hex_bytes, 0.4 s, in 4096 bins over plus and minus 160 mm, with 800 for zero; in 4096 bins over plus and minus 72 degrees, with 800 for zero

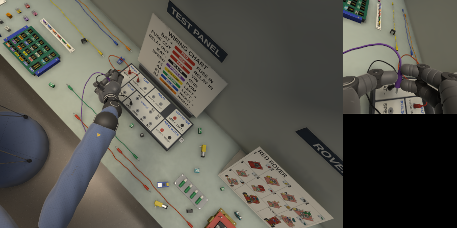R -135 1111 514, -17 57 80, 72 -49 50, 4, tips 0 -15 158, 15 10 160, -15 11 160. Base. Camera 1277, 14 94 30, 99 -15 0

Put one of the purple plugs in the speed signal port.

4798E59577AA8C1AB2FFF800800800800800800800800800800800800
